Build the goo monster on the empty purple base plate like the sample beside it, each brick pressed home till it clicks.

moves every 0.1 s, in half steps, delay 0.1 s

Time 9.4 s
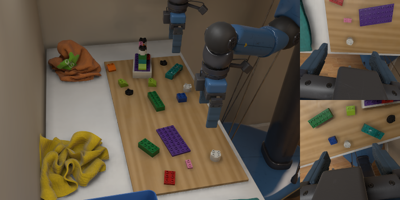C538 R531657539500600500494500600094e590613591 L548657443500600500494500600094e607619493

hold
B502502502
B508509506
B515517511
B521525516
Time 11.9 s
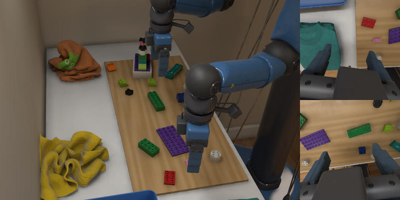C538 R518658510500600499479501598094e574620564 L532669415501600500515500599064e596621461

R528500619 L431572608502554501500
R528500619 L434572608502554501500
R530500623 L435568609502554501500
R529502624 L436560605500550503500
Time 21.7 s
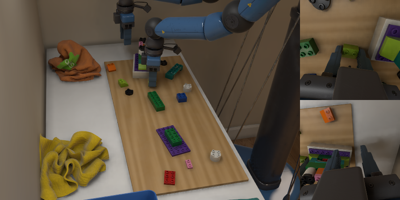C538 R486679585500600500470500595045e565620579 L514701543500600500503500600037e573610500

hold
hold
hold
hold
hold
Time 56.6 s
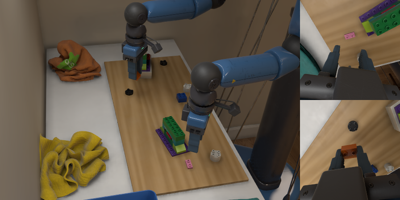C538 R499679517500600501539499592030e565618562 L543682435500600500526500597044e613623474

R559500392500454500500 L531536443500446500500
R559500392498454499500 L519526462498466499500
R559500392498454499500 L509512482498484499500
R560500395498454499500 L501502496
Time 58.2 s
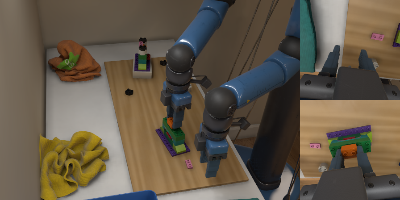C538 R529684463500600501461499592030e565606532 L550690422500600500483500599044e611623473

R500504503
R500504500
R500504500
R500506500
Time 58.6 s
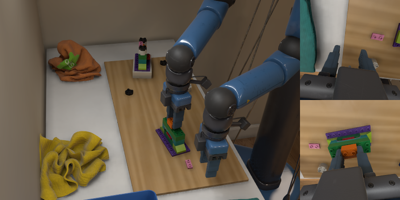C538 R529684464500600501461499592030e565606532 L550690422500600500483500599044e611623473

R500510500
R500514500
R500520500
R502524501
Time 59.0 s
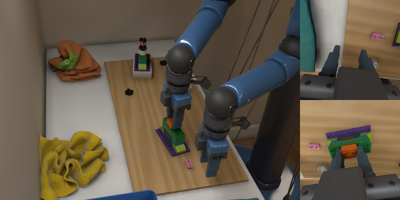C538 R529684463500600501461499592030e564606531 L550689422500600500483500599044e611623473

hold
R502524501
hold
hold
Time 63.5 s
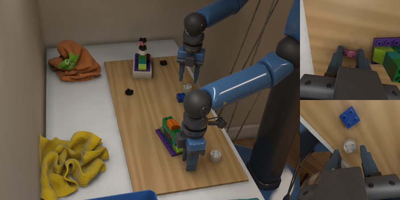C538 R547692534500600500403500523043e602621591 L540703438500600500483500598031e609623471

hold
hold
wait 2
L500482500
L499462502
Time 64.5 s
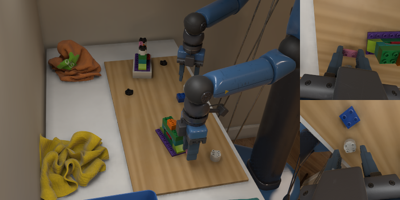C538 R547692534500600500403500523043e602621591 L539690439500600500481500598031e611623472

L456444585501478498500
L454478588501478498500
R500500500 L461506571503482500500
L474518548502486501500
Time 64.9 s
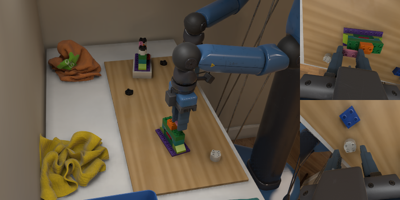C538 R547692534500600500403500523043e602621591 L530677456500600499467501594031e608623472

L489514524
L497504508
hold
hold
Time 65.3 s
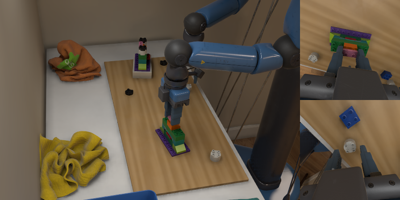C538 R547692534500600500403500523043e602621591 L527680463500600500461500592031e606623472

hold
L500502500
L500504500
L500504500
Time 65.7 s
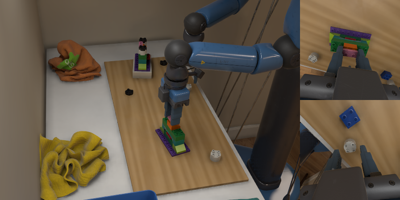C538 R547692534500600500403500523043e602621591 L527680463500600500461500592031e606623472

L500504500
L500504500
L500506500
L500508500
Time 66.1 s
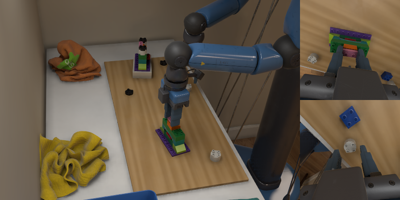C538 R547692534500600500403500523043e602621591 L527681462500600500461500592031e606623472

L500512500
L500514500
L500516500
hold
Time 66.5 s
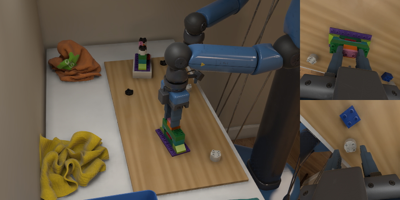C538 R547692534500600500403500523043e602621591 L527682463500600500461500592031e606623472

hold
L500516500
hold
R498502499
R497514500 L500508500
R497528500 L500500500
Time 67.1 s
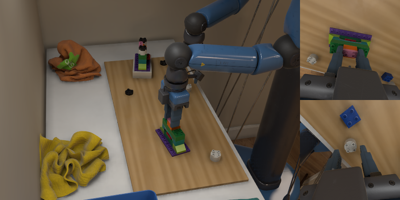C538 R547693534500600500403500523043e602621591 L527682462500600500461500592031e606623472

R497534500
R500532500
R500524500
R500514500
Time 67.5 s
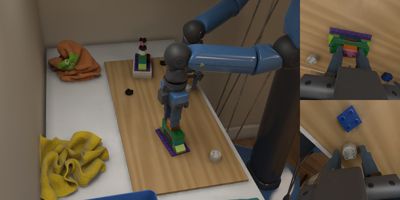C538 R547700534500600500403500523043e601621590 L527682463500600500461500592031e606623472

R500506500
hold
hold
R500500500500500500460 L500498500500500500512
R502500501500500500460
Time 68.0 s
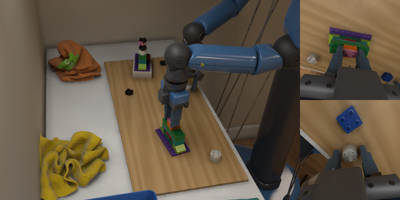C538 R547701534500600500403500523043e600621590 L527682463500600500461500592031e606623472

R502500501500500500460
R500500500500500500465 L500500500
hold
hold
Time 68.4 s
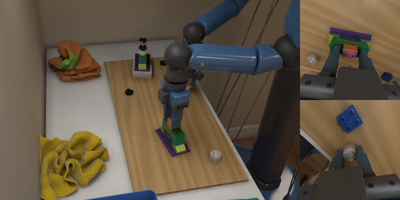C538 R547701534500600500403500523030e600621590 L527682463500600500461500592043e606623472

hold
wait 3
R500484500 L500484500
R500466497 L504466498500498500500
R494444481501496498500 L520460487500486500500
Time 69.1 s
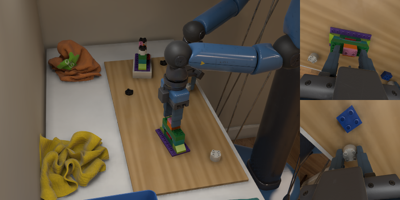C538 R547698534500600500403500523030e601621590 L527679462500600500461500592043e606623472

R487426458501488498500 L544468471500468500500
R474420425500478500500 L577496451500448500500
R464428395500470500500 L599528435501432498500
R459452381500466500500 L610552428501424498500
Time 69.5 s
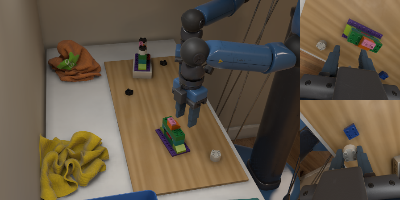C538 R543683522500600500401500511030e595622586 L539676454500600500435500576043e614623473

R459476379500466500500 L606560430498424499500
R459490379500466500500 L583550447498442499500
R458498380498464499500 L555532467498462499500
R458508383498466499500 L528516483498480499500
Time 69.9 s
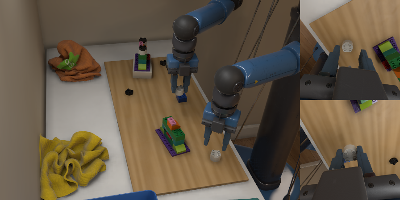C538 R534678495500600501401500484030e579621564 L560687441500600501407500536043e627621482

R460518390499468502500
R469522414499474502500 L501500498
R481520443497484500500
R490514473
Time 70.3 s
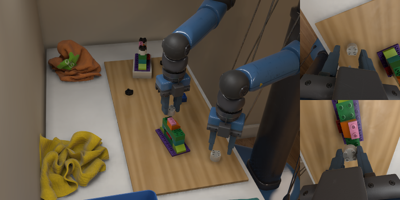C538 R526682472501600501408501462030e566611540 L562688440501600501405500531043e628621483

R498504496499498502500
R500500503
hold
hold
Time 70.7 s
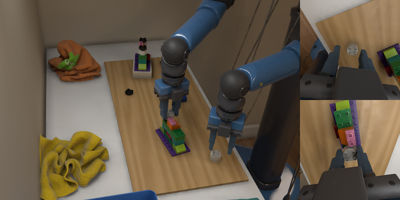C538 R525683471500600500408500461030e566611539 L562688440501600500405500531043e628621483

hold
hold
R501500498
R504502498
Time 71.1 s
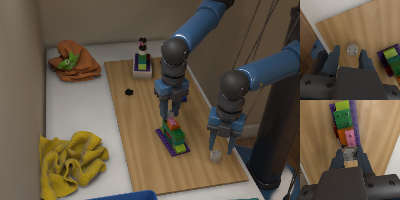C538 R525683471500600500408500461030e566611539 L562688440501600501405500531043e628621483

R504504498
R501504498
R498504499
R500504500
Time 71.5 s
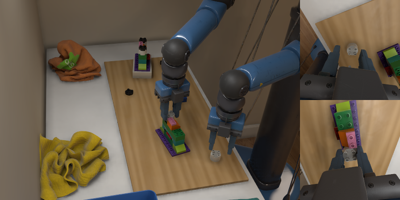C538 R526684471500600500408500461030e566610538 L562688440501600501405500531043e628621483

R500508500
R502512501
R502516501
R502520501
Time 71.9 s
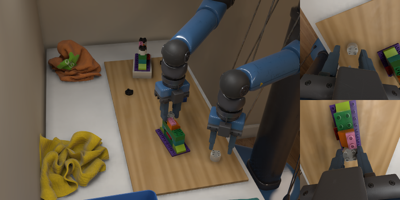C538 R526685471499600500408499461030e565610538 L562688440500600500405500531043e628621483

R502516501
hold
hold
R500508503
R502500501500500500513
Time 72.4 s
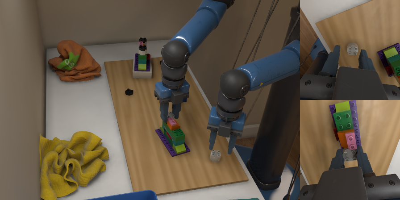C538 R526685471500600500408500461030e565610538 L562688440500600500405500531043e628621483

hold
R502498501
hold
hold
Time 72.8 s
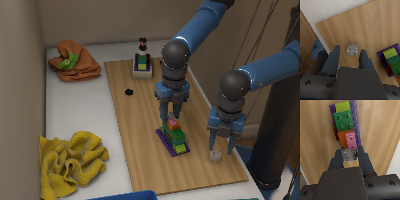C538 R526685471500600500408500461041e566610538 L562688440501600501405500531043e628621483

hold
R500498500 L499502502500498500500
R498486499 L497508510500492500500
R499472502500502500500 L494514521500484500500
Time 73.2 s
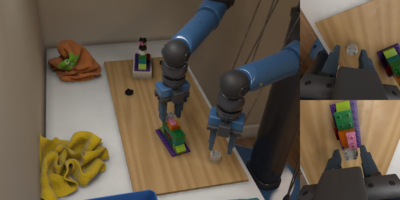C538 R526684471500600500408500461043e566610538 L562688440501600501404500530043e628621483

R500462513500512500500 L491516526499480502500
R501462528501524498500 L492514524499482502500
R500476553501542498500 L496508515500490500500
R500490573500560500500
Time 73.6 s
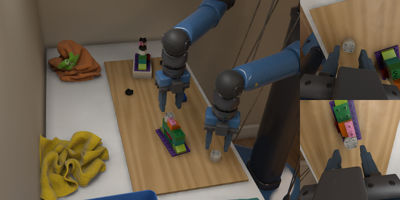C538 R526676475500600500403500474043e567612542 L560692445500600500401500517043e630620482

R500500583500570500500
R501502586500572500500
R501500586500572500500
R502500584500572500500 L500500500
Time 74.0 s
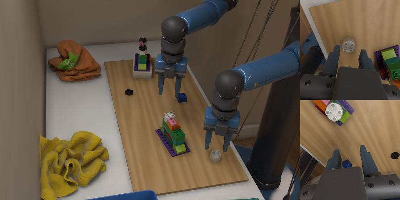C538 R526676494500600500404500527043e573619556 L560692445500600500401500516043e630620482

R502500584503572500500
R501500586503572500500
R501500586500572500500
R501502586500572500500
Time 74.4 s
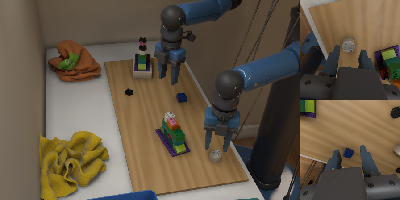C538 R526676512500600500432500574043e580622568 L560692445500600500401500516043e630620482

R501500586502572501500
R501500586502572501500
R502500584500572500500
R502500584500572500500
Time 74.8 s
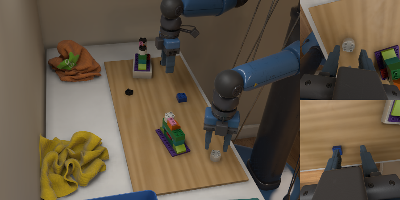C538 R526676532500600500482500598043e589623578 L560692445500600500401500517043e630620482

R499500584503572500500
R499502584503574500500
R501506586502572501500
R501514586502572501500
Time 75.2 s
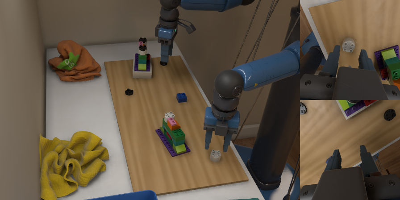C538 R526676553500600500544500590043e600622582 L560692445500600500401500517043e630620482

R501532586500572500500
R501550586500572500500
R500558583503570500500
R498558579503566500500
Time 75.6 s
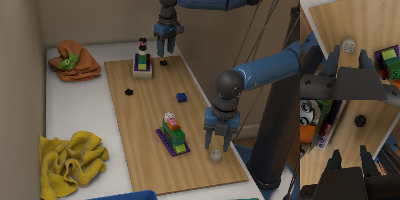C538 R526684570500600499581500558043e605621581 L560692445500600500401500517043e630620482

R499544562502552501500
R500528540502532501500
R501514518502514501500
R499504504502504501500
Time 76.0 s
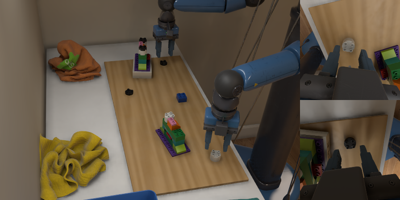C538 R526693581500600500596500528043e605621577 L560692445500600500401500517043e630620482

hold
hold
L503514500
L506528499
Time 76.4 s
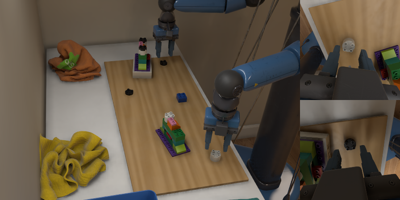C538 R526693582500600500596500527043e605621577 L560692445500600500401500517043e630620482

L506534499
L503532500
L500524500
L500514500
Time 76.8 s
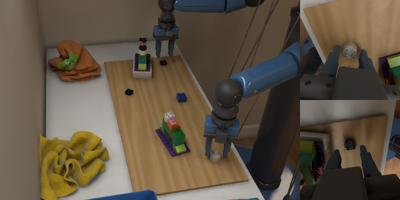C538 R526693581500600500596500527043e605621577 L561699445500600500401500517043e629621482

L500506500
L500502500
hold
L500500500500502500460
L500500500500502500460
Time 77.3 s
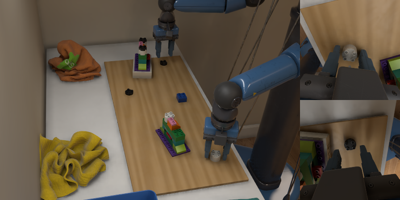C538 R526693582500600500596500527043e605621577 L561701445500600500401500517043e628621482

L500498500500500500460
hold
L500500500500500500466
hold
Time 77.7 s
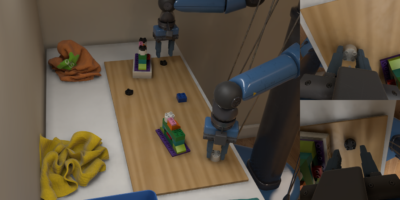C538 R526693581500600500596500527043e605621577 L561701445500600500401500517031e628621482

hold
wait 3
L498486503500498500500
L491468506500494500500
L470446510500482500500
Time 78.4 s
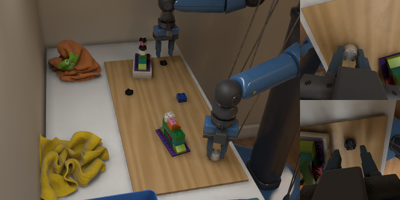C538 R526693581500600500596500527043e605621577 L560699446500600500401500516030e629621482

L448428516500470500500
L432422524501462498500
L422430527503456500500
L420460527502454501500
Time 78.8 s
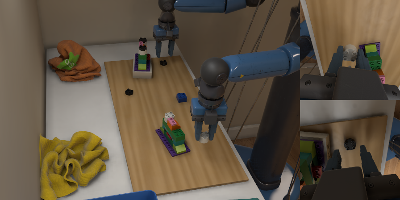C538 R526693582500600500596500527043e605621577 L548683450500600500400500492030e625622478

L425492526500458500500
L442512521500468500500
L463518512502478501500
L484512505502488501500
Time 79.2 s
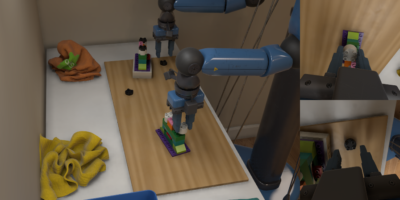C538 R526693581500600500596500527043e605621577 L533682455501600500407501464030e612623473

hold
L502500501
hold
hold
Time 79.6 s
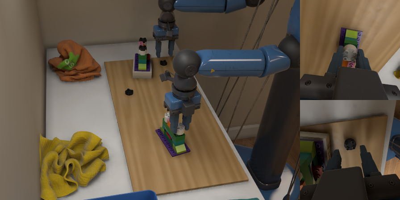C538 R526693581500600500596500527043e605621577 L532683455500600501408501461030e610623472

hold
L499500502
L499502504
L500504503
L500504500
L500504500
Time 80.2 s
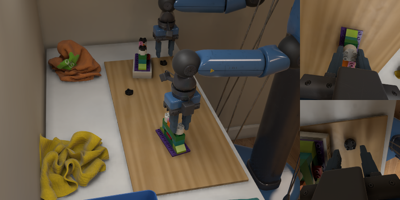C538 R526693581500600500596500527043e605621577 L532684456500600501408501461030e610623472

L500504500
L500508500
L500512500
L500516500
